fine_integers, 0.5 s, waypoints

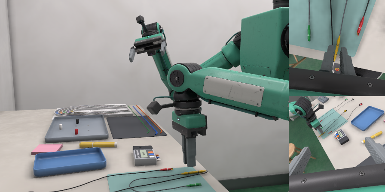R 552 -17 295, 16 87 -46, 94 -28 -20, 110. L 470 374 37, -4 6 -100, 17 -98 -6, 13. Camera 616 1059 306, -5 -99 -15, -100 5 -1
55222,-1683,29542,-18310,-11940,-9174,11000,46972,37411,3691,-30689,-2631,587,1337

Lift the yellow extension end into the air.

55260,-1687,29524,-18303,-11938,-9189,11000,47152,37421,1220,-30636,-2508,464,1337
